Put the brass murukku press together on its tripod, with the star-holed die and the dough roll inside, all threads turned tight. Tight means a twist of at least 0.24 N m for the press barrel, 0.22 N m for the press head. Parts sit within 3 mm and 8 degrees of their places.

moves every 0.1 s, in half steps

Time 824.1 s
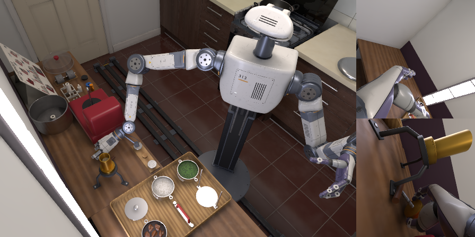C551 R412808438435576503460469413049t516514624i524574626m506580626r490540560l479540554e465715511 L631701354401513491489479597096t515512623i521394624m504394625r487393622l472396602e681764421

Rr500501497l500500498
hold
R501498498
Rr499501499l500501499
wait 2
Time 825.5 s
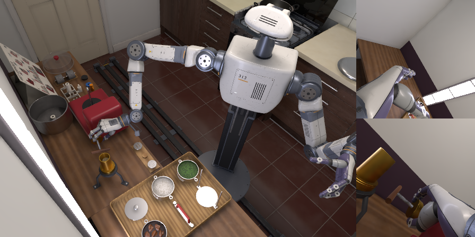C551 R415778442434570471439429466045t514515624i523569625m506581626r490543556l478542551e465703521 L631701354401513491489479597096t515512623i521394624m504394625r487393622l472396602e681764421

R527412458424528484500
R529416449422526480500
R532424442424526477500
R535428436424524474500
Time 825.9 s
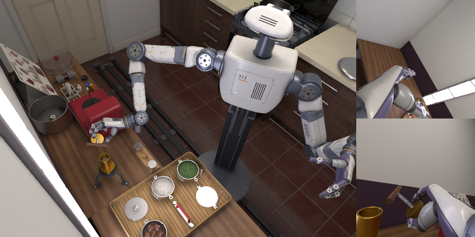C551 R421761430436557449427434518045t514515624i523569625m506581626r490543556l478542551e464704519 L631701354401513491489479597096t515512623i521394624m504394625r487393622l472396602e681764421

R535434431425520472500e494524462
R535442429426518471500e494528455
R532464436440512474500e497532458
R526488447453508476500e506550469
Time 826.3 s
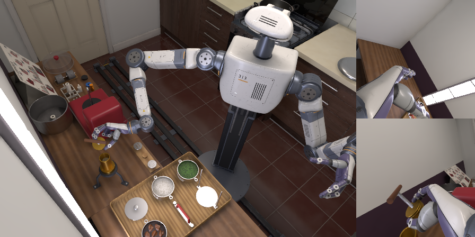C551 R427751417439543434421462549045t514515624i523569625m506582626r490543556l478542551e464710511 L631701354401513491489479597096t515512623i521394624m504394625r487393622l472396602e681764420

R524500453460506479500e516572482
R521512460462504481500e531598489
R515534474465504483500t503525494m500480494e549618502
R506550489471504485500e558614510
